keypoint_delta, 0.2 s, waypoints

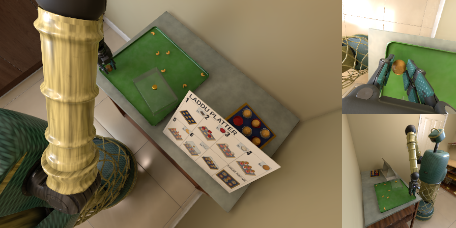R -283 870 505, 0 100 1, 79 -1 61, 33. Base. Camera 930, 4 96 28, 100 -4 0

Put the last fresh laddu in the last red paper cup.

R525462493504499503496500497 B500500500
